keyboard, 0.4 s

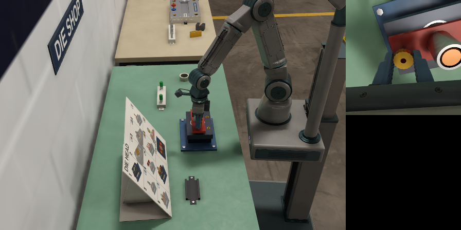R 82 1031 1261, 0 100 0, 15 0 99, 29. Base. Camera 1155, -2 62 79, 100 3 0

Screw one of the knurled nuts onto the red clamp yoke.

> f12 x29
